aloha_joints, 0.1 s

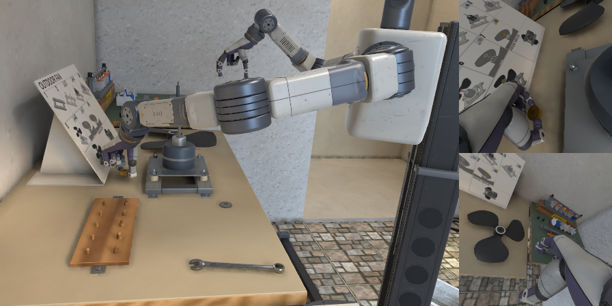R joints 61 56 -33 111 61 -96 34, 555 -307 249, 0 0 -100, 100 5 0, 84, tips 15 -4 124, 23 94 126, 6 97 125, -10 40 66, -21 39 60. L joints 76 41 -91 69 84 -40 0, 697 237 8, 0 1 -100, -87 49 0, 13, tips 17 -27 106, 17 -66 108, 6 -45 63, -10 -42 56, -22 -42 51. Torso joints 663. Base. Camera 164 1128 414, 25 -92 -31, -96 -28 6
[1.328, 0.719, -1.591, 1.211, 1.457, -0.691, -0.006, 0.13, 0.017, -0.027, 0.106, 0.017, -0.066, 0.108, 0.006, -0.045, 0.063, -0.010, -0.042, 0.056, -0.022, -0.042, 0.051, 1.065, 0.972, -0.579, 1.936, 1.059, -1.673, 0.593, 0.88, 0.015, -0.004, 0.124, 0.023, 0.094, 0.126, 0.006, 0.097, 0.125, -0.010, 0.040, 0.066, -0.021, 0.039, 0.060, 0.663, 0.000, 0.000, 0.000]

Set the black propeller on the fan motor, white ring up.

[1.377, 0.784, -1.591, 1.326, 1.398, -0.741, 0.111, 0.00, 0.017, -0.030, 0.105, 0.018, -0.060, 0.106, 0.007, -0.045, 0.063, -0.010, -0.042, 0.056, -0.021, -0.041, 0.051, 1.053, 0.892, -0.636, 1.886, 0.975, -1.630, 0.600, 0.77, 0.015, 0.003, 0.125, 0.023, 0.093, 0.126, 0.006, 0.095, 0.125, -0.010, 0.040, 0.066, -0.021, 0.039, 0.060, 0.663, 0.000, 0.000, 0.000]
